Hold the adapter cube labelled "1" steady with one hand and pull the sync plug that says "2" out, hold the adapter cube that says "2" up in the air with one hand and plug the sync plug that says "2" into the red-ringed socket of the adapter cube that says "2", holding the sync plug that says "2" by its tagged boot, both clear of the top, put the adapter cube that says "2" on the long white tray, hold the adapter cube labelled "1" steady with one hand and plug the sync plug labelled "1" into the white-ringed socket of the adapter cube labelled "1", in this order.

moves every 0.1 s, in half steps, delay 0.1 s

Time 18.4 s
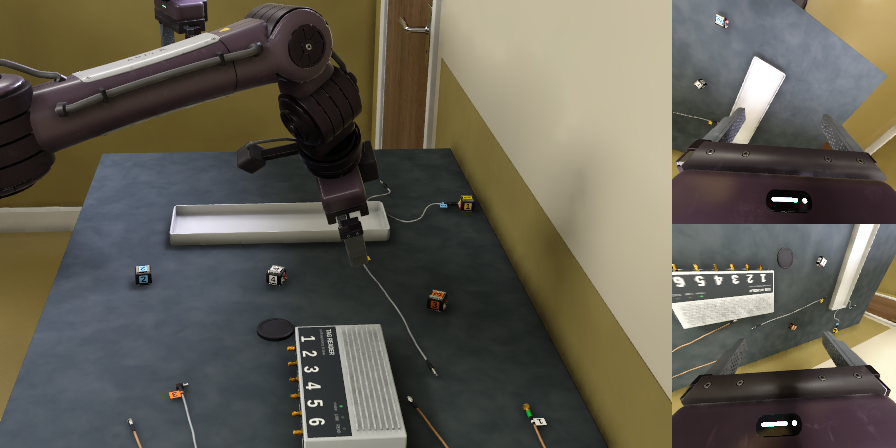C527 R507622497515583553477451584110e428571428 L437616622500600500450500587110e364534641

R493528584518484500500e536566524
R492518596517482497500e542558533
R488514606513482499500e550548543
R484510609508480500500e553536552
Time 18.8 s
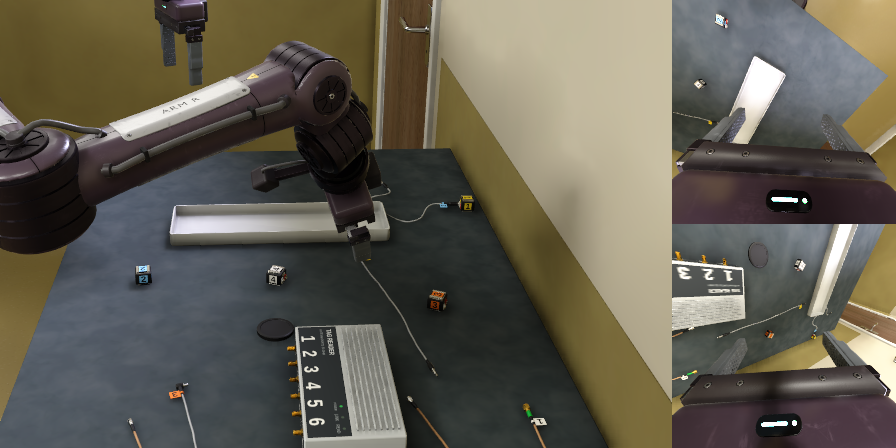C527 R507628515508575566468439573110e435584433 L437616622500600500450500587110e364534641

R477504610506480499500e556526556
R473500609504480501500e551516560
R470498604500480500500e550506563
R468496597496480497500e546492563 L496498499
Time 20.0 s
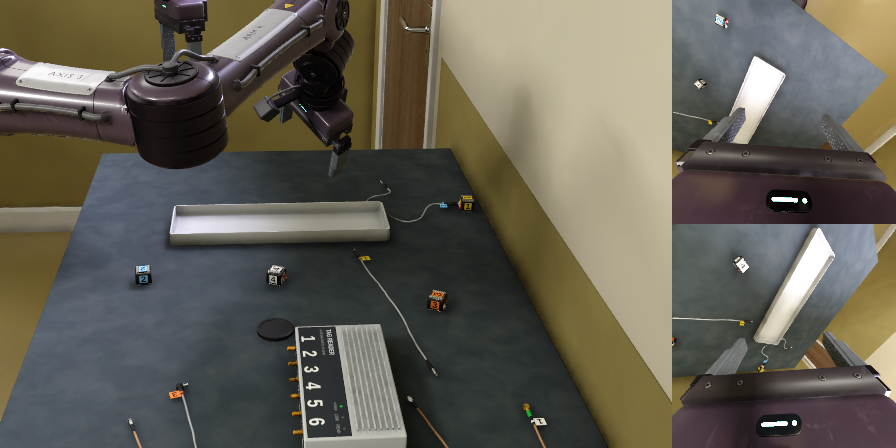C527 R492627572491583556434453559110e461576469 L437616622500600500450500587110e364534641

R498486520485494483500e505450546
R501486513485496485500e501452543
R505486507485498485500e498454538
R507486504487500485500e497458536
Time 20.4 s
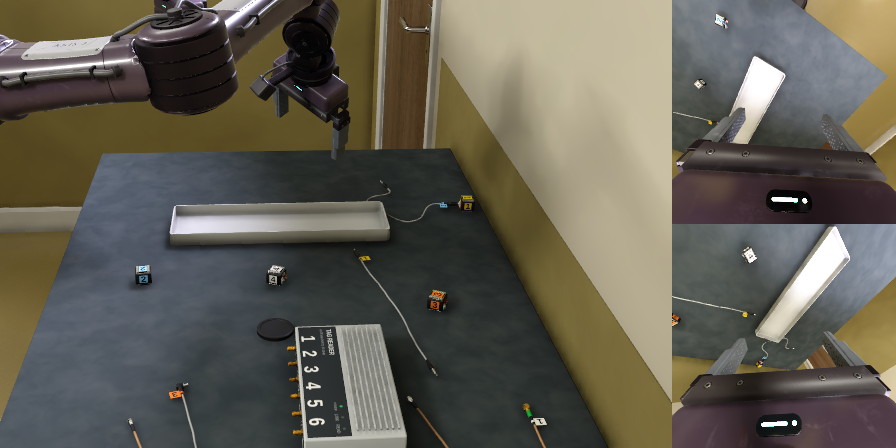C527 R492624577499589545426469560110e462566478 L437616623500600500450500587110e364534641

R510486502489500485500e494460529
R511486498488500487500e494468527
R511486496490500488500e493470523
R509488496492500490500e494476519
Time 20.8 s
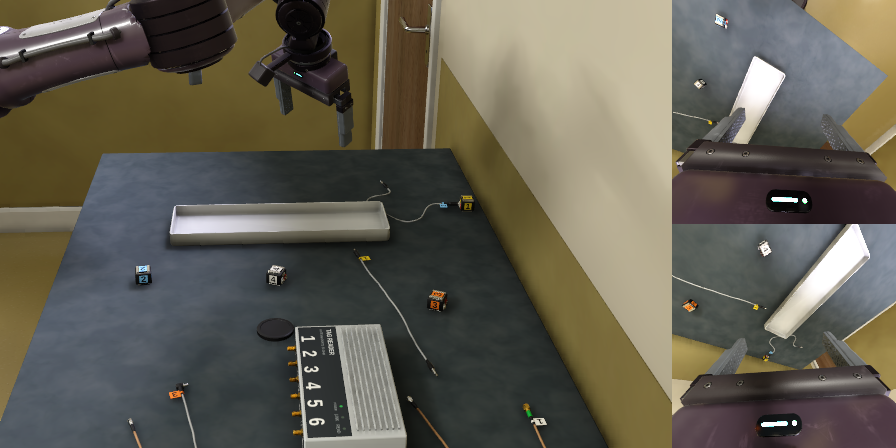C527 R495621578508593536424483562110e461557483 L437616623500600500450500587110e364534641

R505488495495502493500e495482515
R503492496497502495500
R502494498497500495500
R500496498498500498500
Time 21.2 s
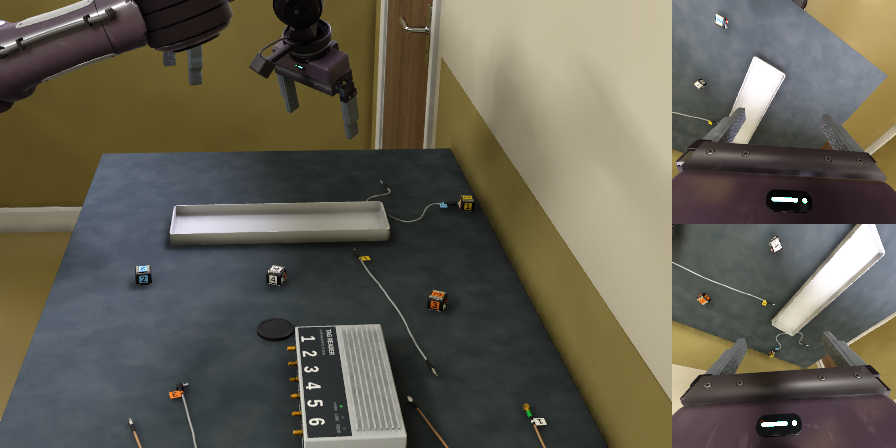C527 R497619577514594532423490564110e459553485 L437616623500600500450500587110e364534641

hold
hold
hold
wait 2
R494498499
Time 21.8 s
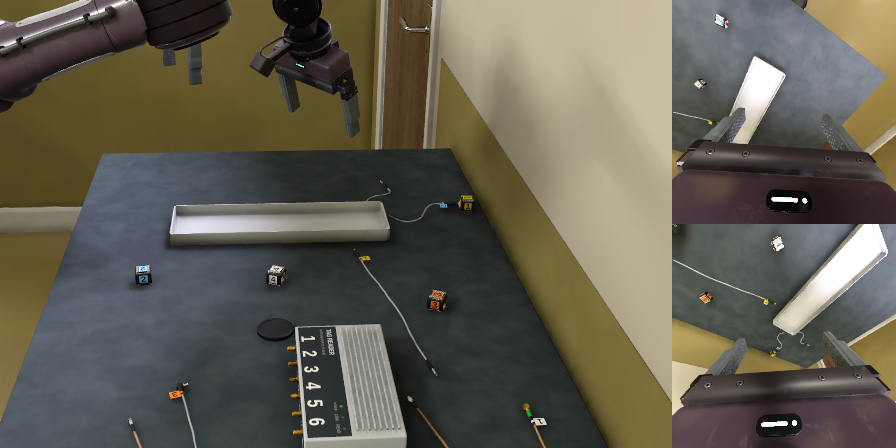C527 R497619577515594531423491564110e459552486 L437616623500600500450500587110e364534641

hold
hold
hold
B502501500
B508504499
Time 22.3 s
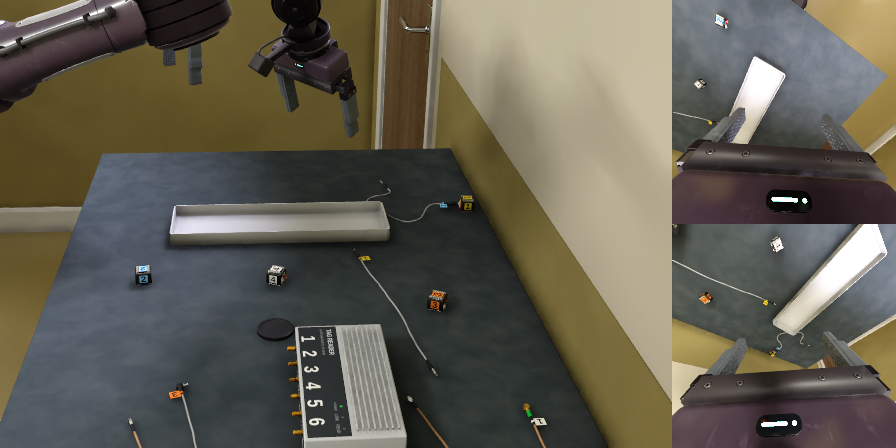C527 R497619577515594531423491564110e459552485 L437616623500600500450500587110e364534641

B515507498
B522510498
B529513498
B535516497
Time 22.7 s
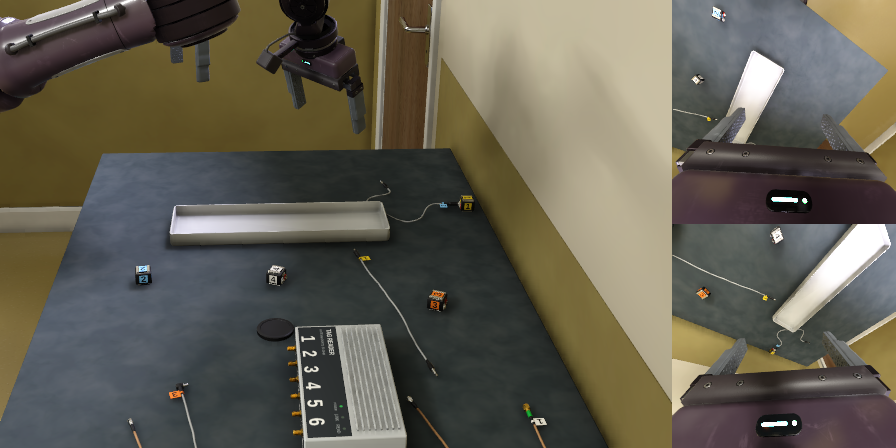C527 R501619581515594531424491564110e463552491 L441616627500600500450500587110e369534646

B539518496
B542520495
B544521495
B545521496
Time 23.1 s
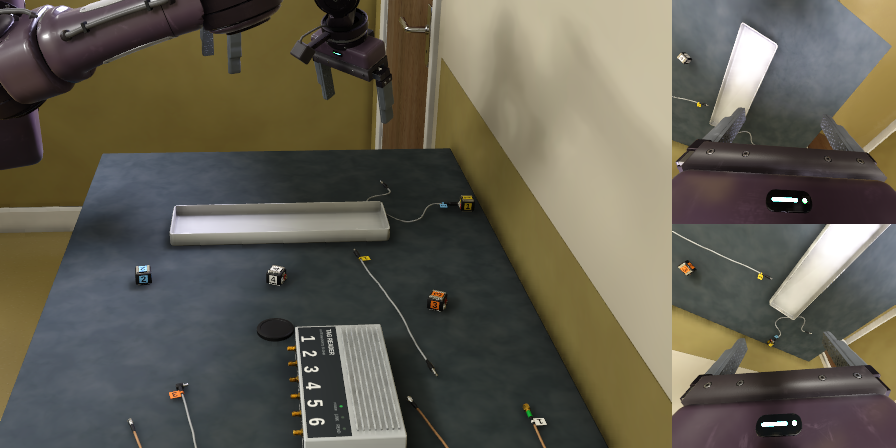C527 R512619595515594531424491565110e473552504 L453616642500600500451500587110e381534661

B545521496
B543520496
B540518496
B536516496
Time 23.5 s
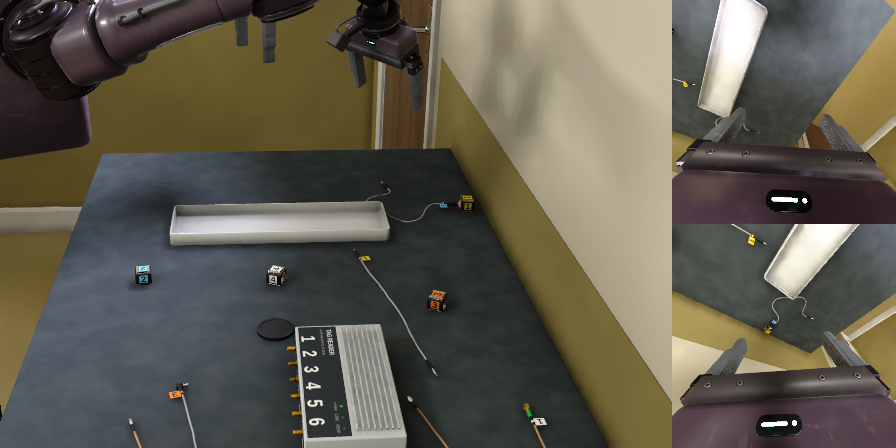C527 R526619610516594530425491566110e485552520 L467616658500600500453500588110e395534678

B531514497
B524511498
B517508498
B509505499
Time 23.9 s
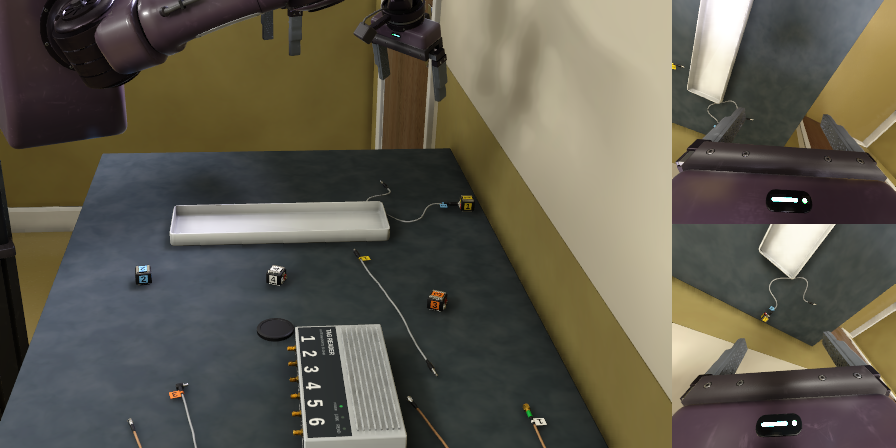C527 R535619621516594530426491566110e494552531 L477616669500600500453500588110e405534690

hold
hold
hold
hold
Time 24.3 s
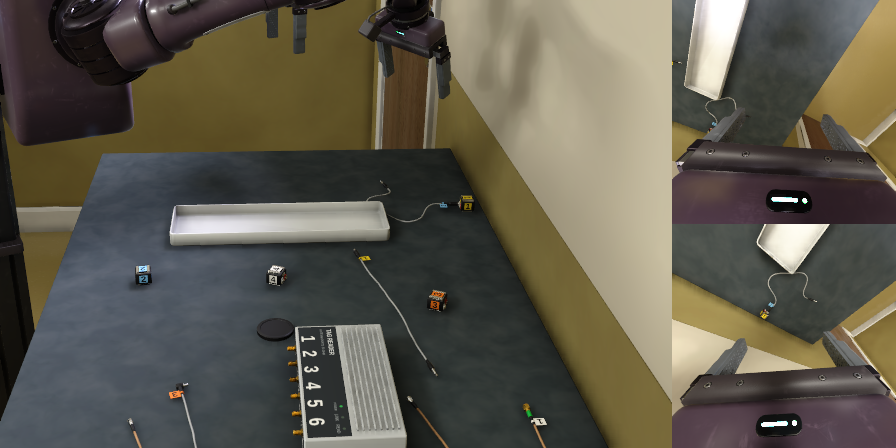C527 R536619623516594530426491567110e495552533 L478616671500600500454500589110e406534692

hold
hold
hold
hold
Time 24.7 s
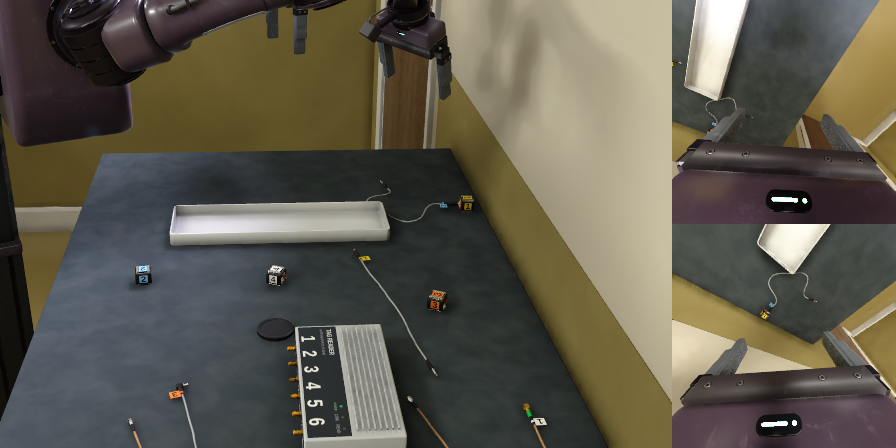C527 R537619623516594530426491567110e495552533 L478616671500600500454500589110e407534692

hold
hold
R505512503498506500491 L507510495498506500490
R515528507496516501466 L518522490495516497464
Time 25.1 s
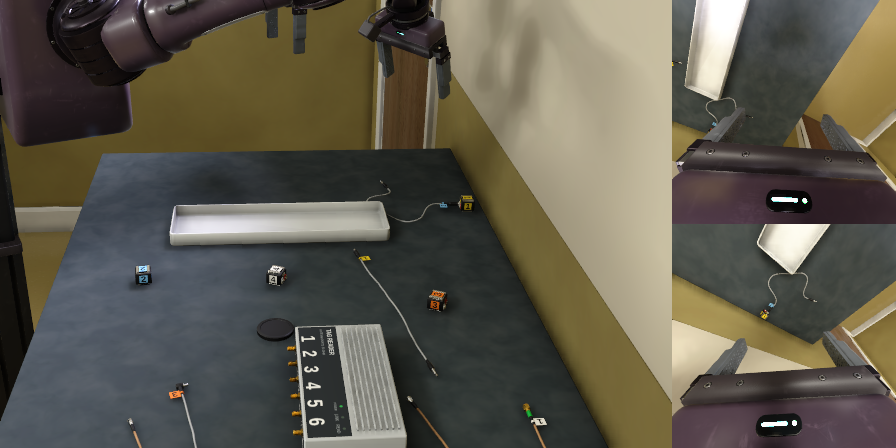C527 R536619623516594530426491567110e495552533 L478616671500600500454500589110e406534692

R526548513494528501500 L537540481491526494500
R537566518494538501460 L548556473487536491460
R545580521494544499460 L557566469488544489460
R547584520493548494467 L562568468486548487460
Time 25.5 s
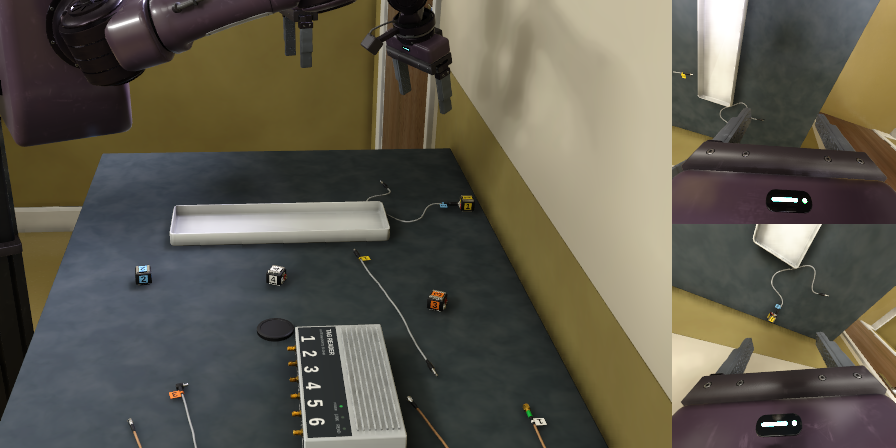C527 R542629625521595523441494580083e497556542 L486625667503600493471507596086e412539692

R547584518495548493500e501544586 L562568466486548487473e550540484
R547582518498548489500 L560568467487546485500e551542480
R545576518499546487500 L557564469489542483500
R542570515500540488500 L550558474491538484500
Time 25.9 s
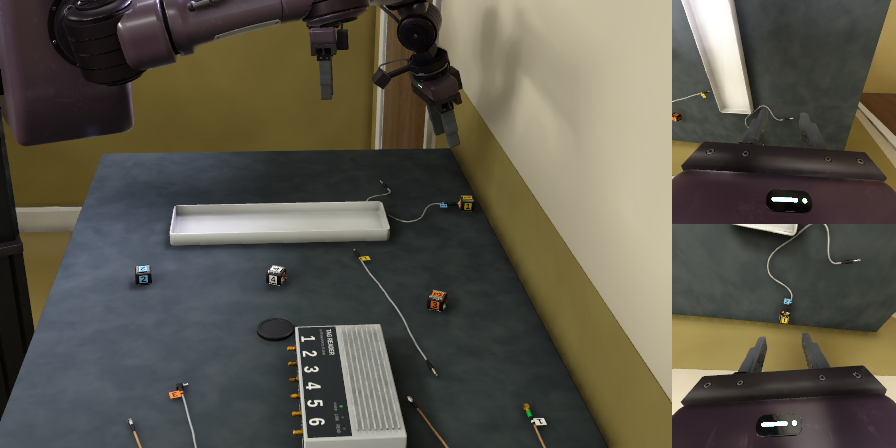C527 R554648630531595510473499596050e498566559 L500640660507598481508518598045e423548689

R532552511500530488500 L537544481492528488500
R519532506502520492500e488548540 L523528488494518491500
R506512501e491530523 L509510494
R499502496500502498500 L500500498500502498500
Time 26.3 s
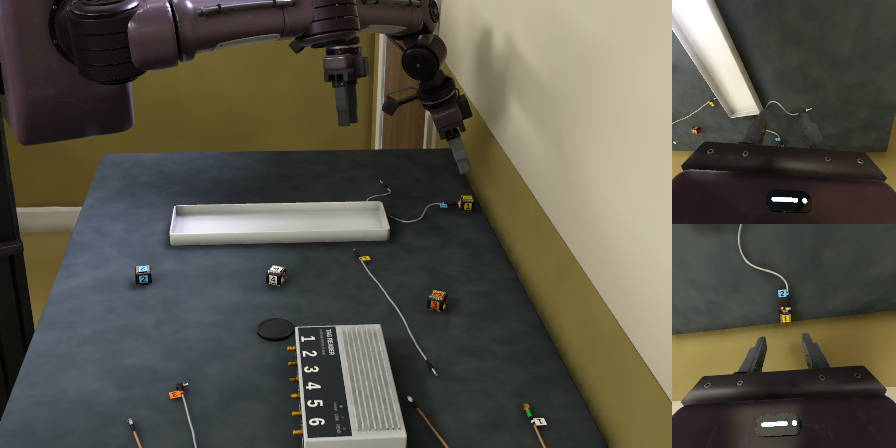C527 R561661633538592501496500600050e495577571 L509650656511596473531523592045e429555687

hold
R496496497 L498498500
hold
hold
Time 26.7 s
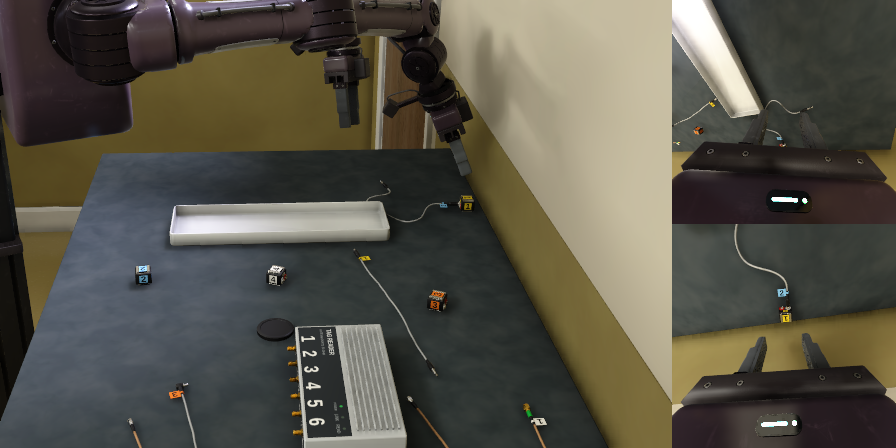C527 R562661633539592501497500600050e495577571 L509651656511596473532522592045e429556687

L496498499
hold
hold
hold
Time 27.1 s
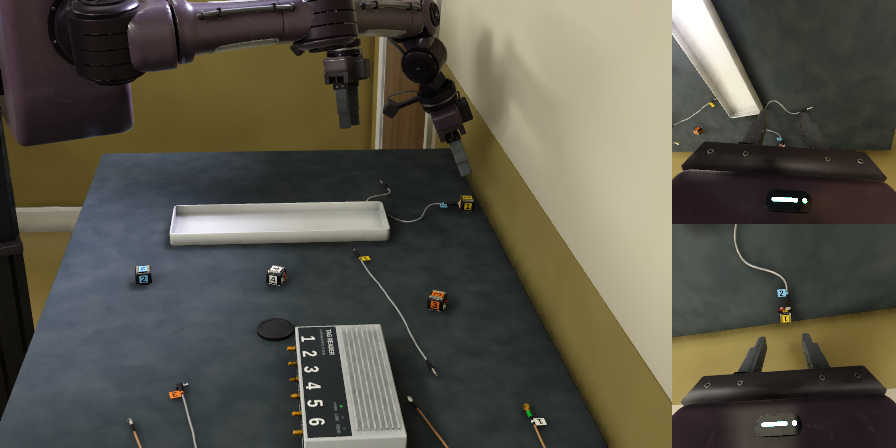C527 R562661633539592501497500600050e495577571 L509651656511596473532522592045e429556687

hold
R498512500
R500528502500500500497
R502546502
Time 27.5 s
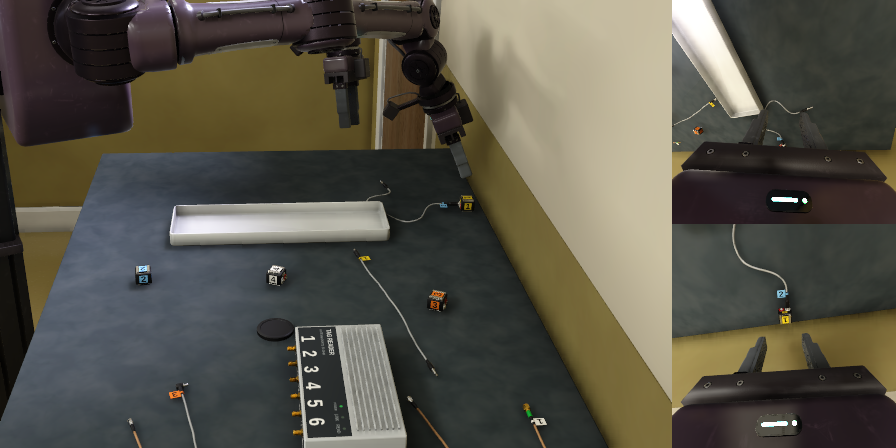C527 R562663633539592501497500600050e495578572 L509651656511596473532522592045e429556687

R505562503
R508566502
R508558500
R504538499500500498490 L496498497
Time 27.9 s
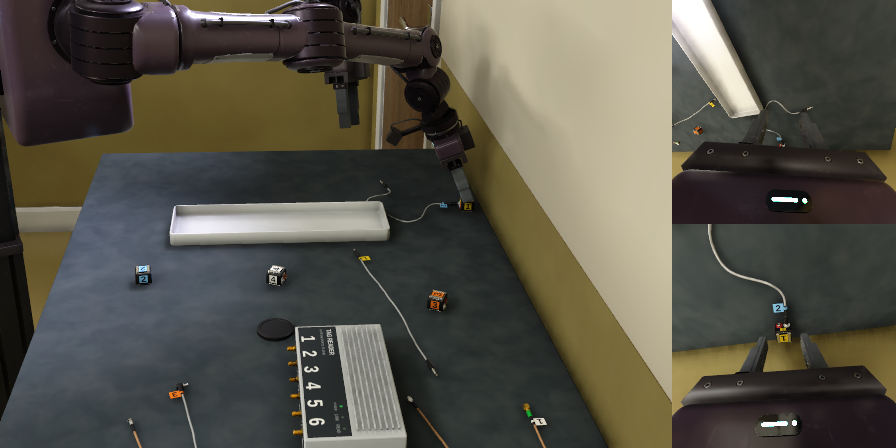C527 R564677634539592501497500600047e492587578 L509651656511596473532522592045e429556687

R499522496
R497508495
hold
hold
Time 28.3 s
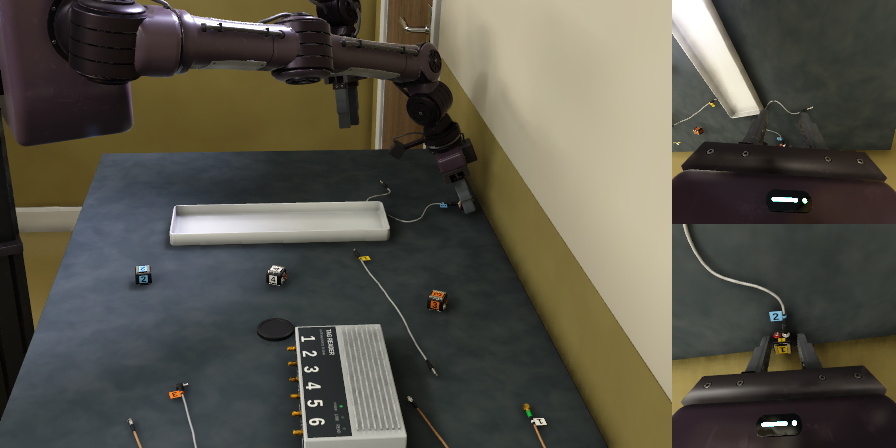C527 R566681635539592501497500600037e487593584 L509651655511596473532522592045e429556687

hold
hold
R491496492500500500463
hold
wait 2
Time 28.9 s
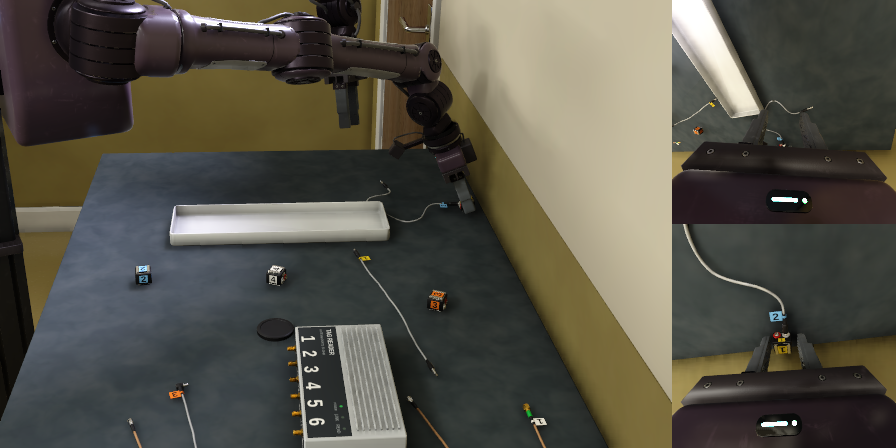C527 R565681635539592501497500600037e487593584 L509651655511596473532522592045e429556687

R493498494
hold
hold
hold
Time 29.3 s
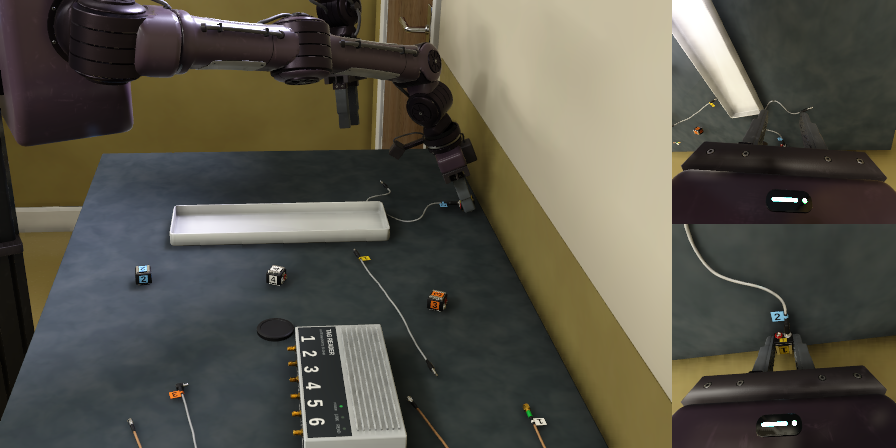C527 R565682635539592501497500600025e487594584 L509651655511596473532522592045e429556687

hold
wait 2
R487498493500492502500 L500500498498504498500
R482496496500482502500 L503502496498506498500
R476496497500470502500 L507506493499510496500
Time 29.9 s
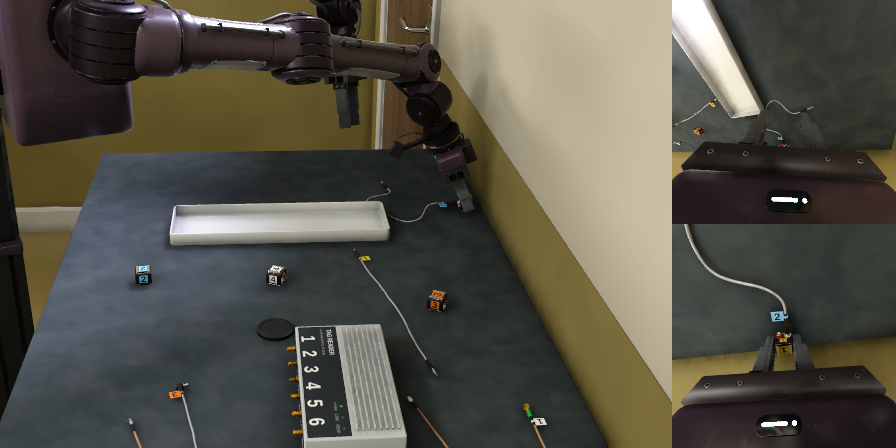C527 R565682635539592502495500600024e488593583 L509651655511595473533522592045e429556687

R469496500499460504500 L512510490497516493500
R463498501500452502500 L515512489496520491500
R460498504502448500500 L515512489494520491500
R460498504502446500500 L516512491494520489500
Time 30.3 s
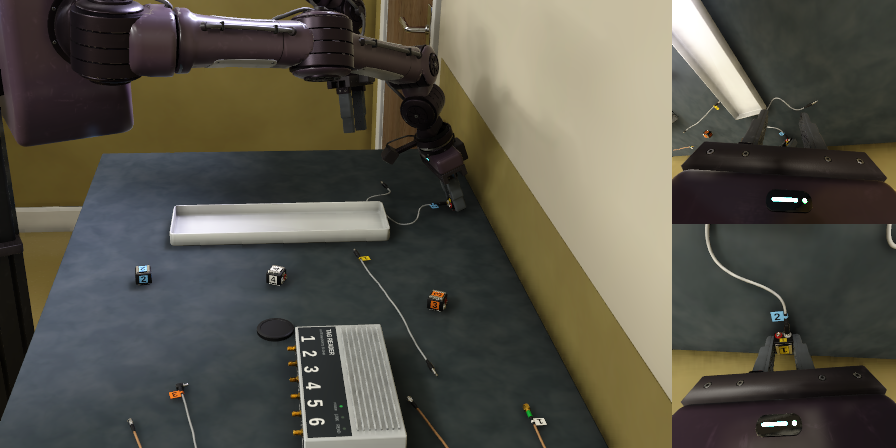C527 R559681635536593512467501594024e496588569 L512653654512594469544523587045e431558686

R462496504500446500500 L516512491496520489500
R464498505498446502500 L516512491496520489500
R468500506495448503500e500488500 L516512491496520489500
R468500508495448503500e500486510 L514512491496518489500
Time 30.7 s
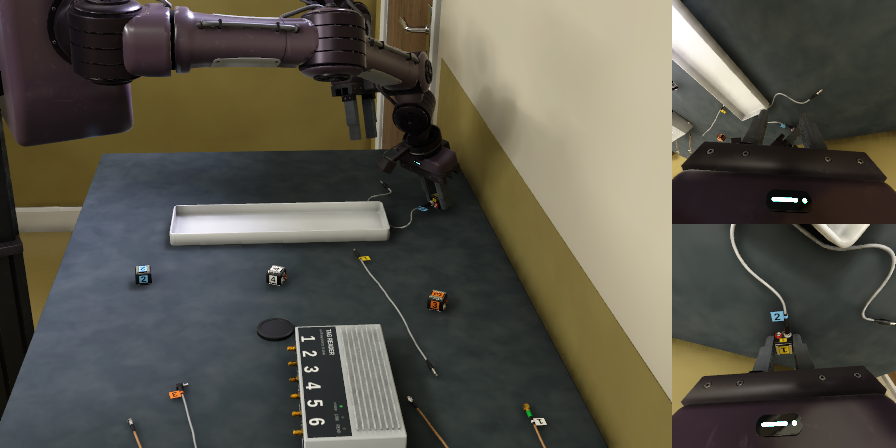C527 R551681636528593525432501573024e499584559 L517656652514592464559522578045e433562685

R468498508495446503500 L514512491496518489500
R466500505495446505500 L514512491496518489500
R466500505497446504500 L516512491497518487500
R466500505499446504500 L516512491497520487500
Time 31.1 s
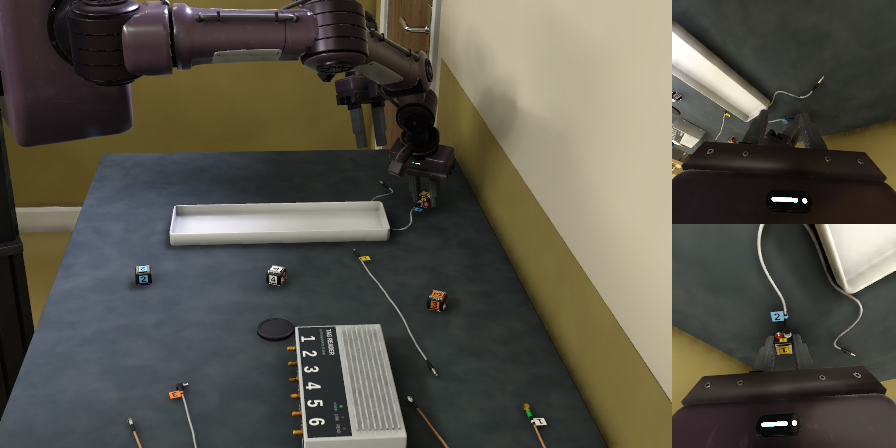C527 R545681638514594530408501540024e499581560 L521659650516590459571519568045e435565683

R466500505502448502500 L516512491497520487500
R468500506502448502500 L516510491497518487500
R468500506504448503500 L515510489497518487500
R468500506506450501500e498514510 L514510491497516487500e513538486
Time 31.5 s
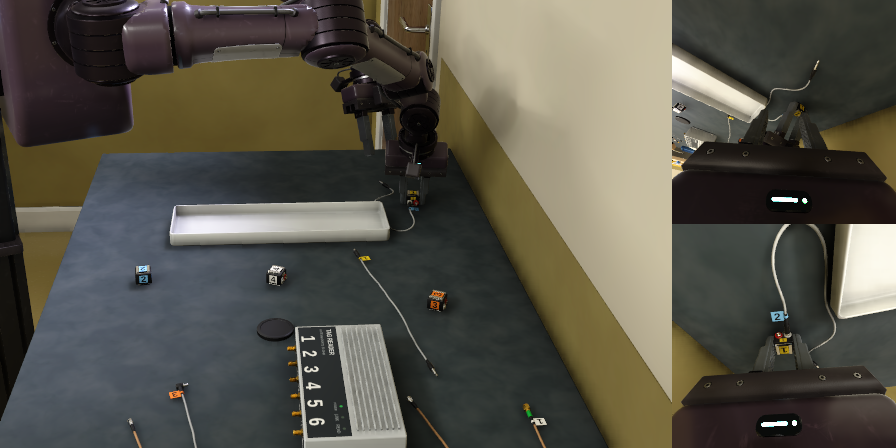C527 R539681640499594533400499500024e499579561 L525662648518587454582513556045e437570681

R471500504508454502500e498522508 L512510492497514487500
R479500502508466500500 L507508493498512491500
R485500501504480499513 L505502497499508494500
R490500500502490500500 L500498498
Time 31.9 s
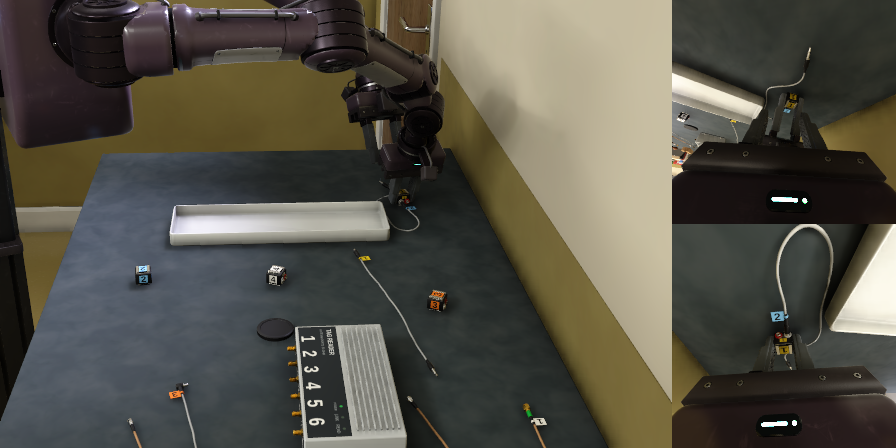C527 R533681641487592536406500467024e499581560 L528665646520584450588507546045e438575680

hold
hold
hold
hold
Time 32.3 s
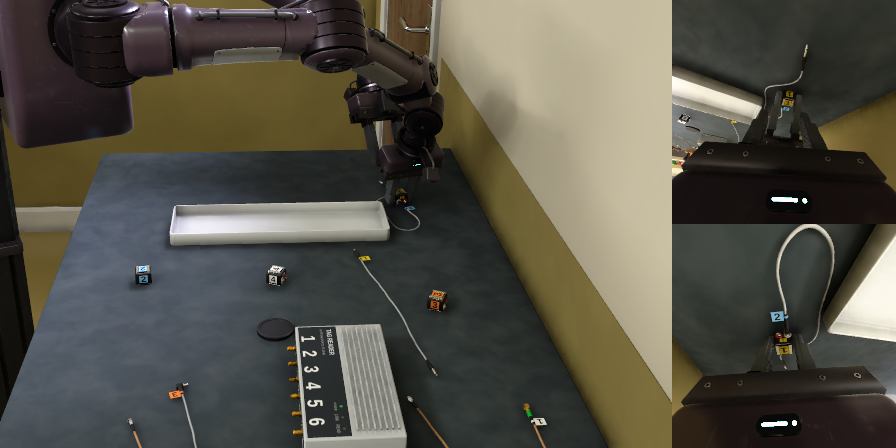C527 R532682641485592536407500463035e499581561 L528665646520584449589506545045e438575680

R498496498
R499494494 L498500498
R503492486 L500500498498502498500
R507490475502500500500 L501502496499506496500
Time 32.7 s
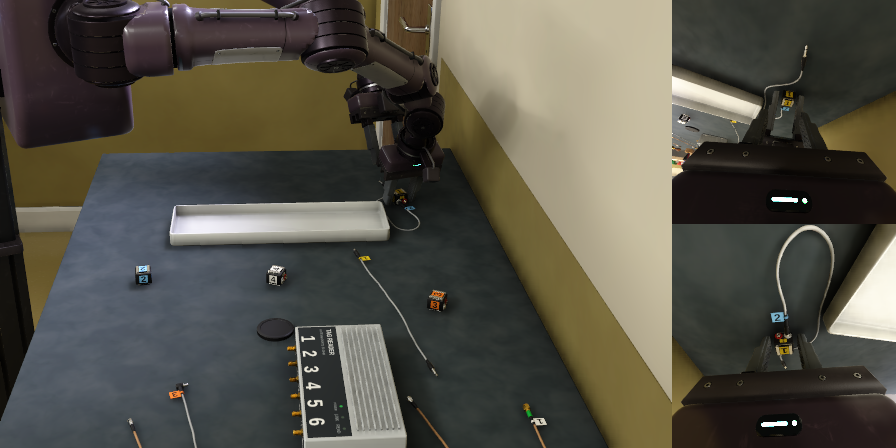C527 R533681640485592536407500463037e499581560 L529665646520584449589506545045e438576680

R511486466504500501500 L503504495499508494500
R512484462504500501500 L506504493497508493500
R512484462504500503500 L505504495497508493500
R508488473 L503502496499506494500
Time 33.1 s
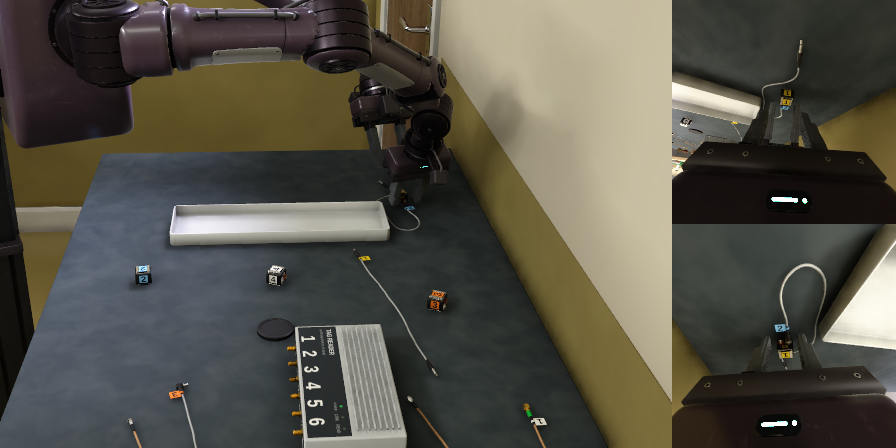C527 R536679634485591538407500463037e500579554 L530666645521582447592503540045e439578679

R503492484502500500500 L500500498501504496500
R500496492 L496500499500502498500
hold
hold
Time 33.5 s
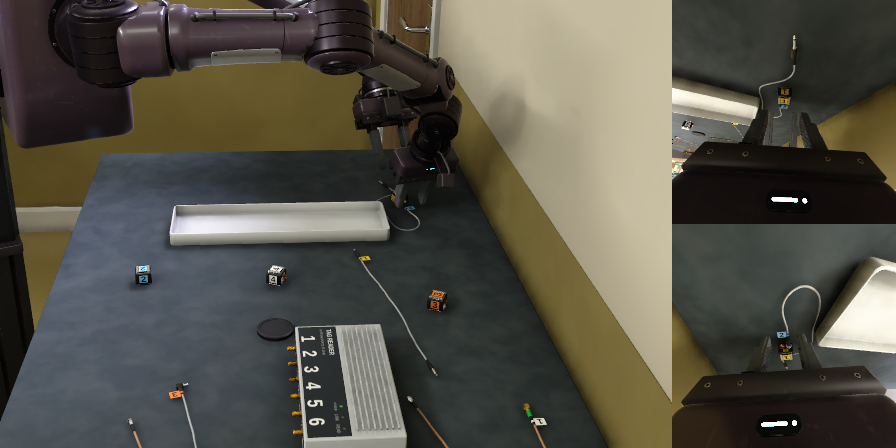C527 R537678629484590540407500463037e501578550 L531667644521581446593500537045e440579678

hold
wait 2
L494496501
hold
hold
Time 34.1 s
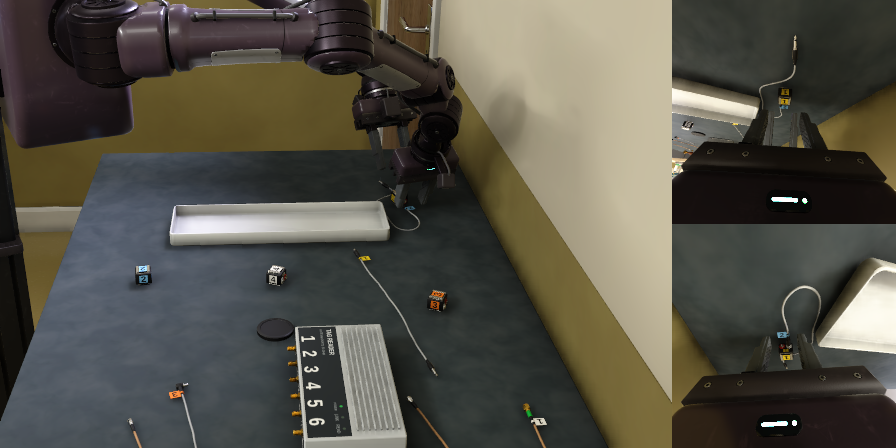C527 R537678629484590540407500463037e501578550 L531666644521581446593500537045e439579678

hold
R496500499 L496506497
R496502501500500500496 L499516494500500500496
R496506501 L500528488
R495508503500500500493 L503538484500500500493
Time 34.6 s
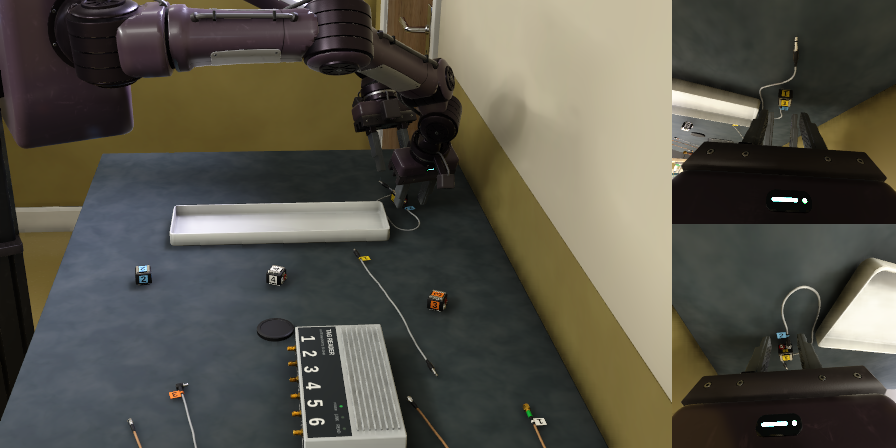C527 R537678630484590540407500463037e501578550 L531668644521581446593500537045e440580677

R495510503 L502544482
R496510501 L502542482500498500494
R498506502 L501532486
R498502502 L500520492
